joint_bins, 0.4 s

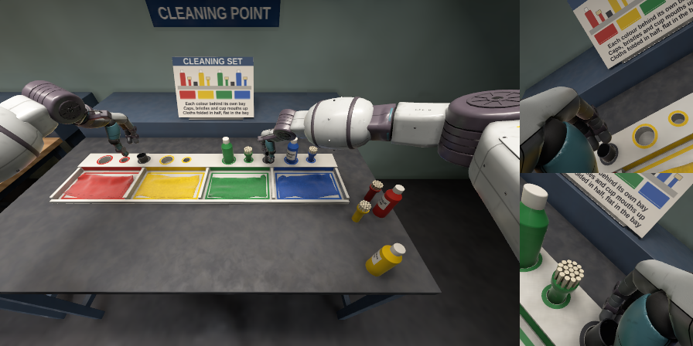R joints 111 29 -109 84 57 -43 57, 869 -41 72, 1 0 -100, 96 30 1, 32, tips 21 32 153, 30 84 154, 6 84 154. L joints 75 68 -46 98 60 -66 30, 767 496 204, 0 0 -100, -100 -8 0, 56, tips 21 -20 153, 30 -96 154, 5 -96 155. Torso joints 473. Base. Head 0 46. Camera 201 0 635, 70 0 -72, 0 -100 0

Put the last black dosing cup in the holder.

125 127 128 126 125 130 129 36 128 128 128 128 128 128 128 128 128 128 128 128 128 128 128 128 120 128 128 128 128 128 128 128 128 128 128 128 128 128 128 128
